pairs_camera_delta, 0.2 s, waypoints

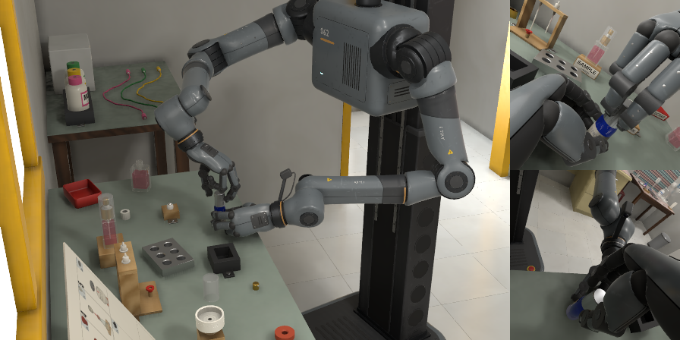R -88 55 1734, 0 89 45, 94 15 -31, 33, tips 17 22 123, 26 72 124, 6 72 125, -13 40 66. L -82 110 1741, -67 1 75, 71 -31 64, 19, tips 15 -26 123, 25 -62 125, 6 -62 125, -14 -43 56. Base. Camera 884, -1 -90 -43

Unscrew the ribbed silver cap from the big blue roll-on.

R: position x=+2 y=+1 z=+0 rotation rx=-0.1 ry=+23.8 rz=+11.6 grip=-1 thumb thumb_x=+0 thumb_y=+0 thumb_z=+0 middle middle_x=+0 middle_y=+0 middle_z=+0 ring ring_x=+0 ring_y=+0 ring_z=+0 | L: position x=+0 y=+4 z=+2 rotation rx=-0.2 ry=+0.1 rz=-0.2 grip=-15 thumb thumb_x=+6 thumb_y=-45 thumb_z=-22 index index_x=-2 index_y=+27 index_z=-14 middle middle_x=+0 middle_y=+22 middle_z=-12 ring ring_x=+0 ring_y=+0 ring_z=+0 | base forward=+0 left=+0 turn_left=+0.0
